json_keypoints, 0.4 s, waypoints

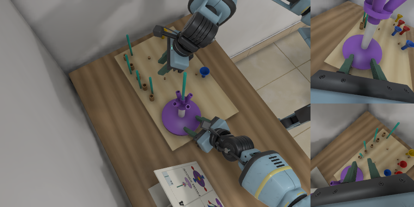R 609 -326 210, 46 -17 -87, -35 -94 0, 31. L 560 -156 49, 33 -71 -62, -91 -41 0, 50. Base. Camera 738 106 973, -8 -38 -92, -94 33 -6
{"right": {"points": [553.5, -305.1, 314.0, 618.1, -301.9, 209.7, 600.1, -350.0, 209.7]}, "left": {"points": [521.2, -70.4, 123.3, 528.6, -170.5, 48.7, 592.1, -141.6, 48.9]}, "base": [0.0, 0.0, 0.000]}

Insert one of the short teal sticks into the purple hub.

{"right": {"points": [594.4, -312.5, 230.9, 659.2, -309.2, 126.8, 641.3, -357.3, 126.7]}, "left": {"points": [521.8, -72.4, 110.3, 528.3, -170.4, 33.1, 591.8, -141.5, 33.1]}, "base": [0.1, -0.1, 0.000]}
